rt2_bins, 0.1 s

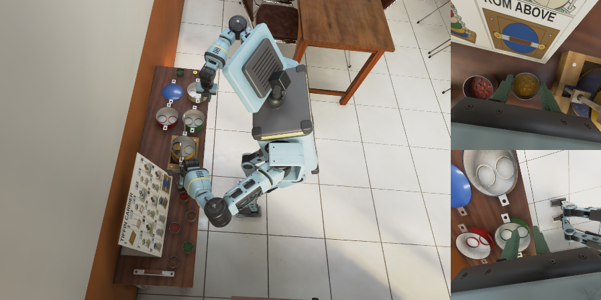R 400 -251 149, 0 0 -100, -100 1 0, 28. L 496 215 32, 26 0 -97, 0 -100 0, 51. Base. Camera 383 841 1586, -7 -47 -88, -99 -4 10

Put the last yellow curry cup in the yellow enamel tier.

0 128 128 128 128 128 128 190 128 128 135 128 128 128 149 128 128 128
